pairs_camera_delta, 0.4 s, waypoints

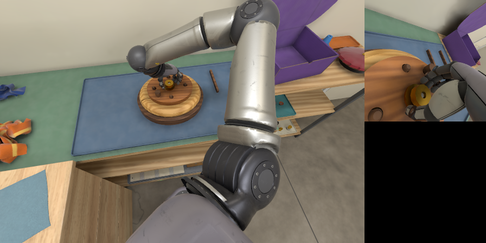R -53 -155 645, -1 48 87, 77 -56 31, 44, tips 12 11 104, 18 67 105, 4 68 105, -10 68 102. Base. Head -45 61. Camera 608, 0 -49 -87

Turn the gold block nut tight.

position x=-1 y=+2 z=-2 rotation rx=+0.3 ry=-28.5 rz=-51.9 grip=+1 thumb thumb_x=+0 thumb_y=+0 thumb_z=+0 index index_x=+0 index_y=+1 index_z=+0 middle middle_x=+0 middle_y=+0 middle_z=+0 ring ring_x=+0 ring_y=+0 ring_z=+0 | base forward=+0 left=+0 turn_left=+0.0 | head pan=+0.1 tilt=+0.0
